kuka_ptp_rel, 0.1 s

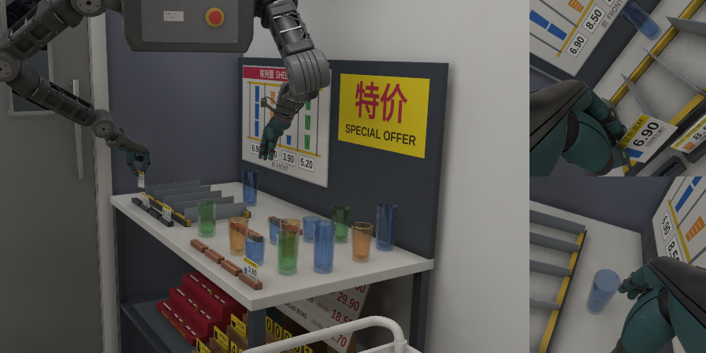R joints -58 2 17 138 32 -54 -11, 194 -283 189, -13 20 -97, 99 -2 -14, 96, tips 15 -12 123, 21 106 124, 4 106 125, -13 107 122. L joints 36 53 -92 106 15 -15 8, 367 116 115, 31 -4 -95, -21 97 -12, 0, tips 15 -39 124, 24 -52 125, 6 -52 125, -10 -43 56. Torso joints 645. Base. Camera -1637 226 519, 94 -26 -20, -26 -96 1

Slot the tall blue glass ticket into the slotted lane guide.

R: PTP_REL {A1 -0.05, A2 0.01, A3 0.02, A4 0.00, A5 0.03, A6 0.03, A7 -0.02}
L: PTP_REL {A1 1.68, A2 -1.71, A3 -1.85, A4 -3.63, A5 1.76, A6 2.23, A7 -0.53}
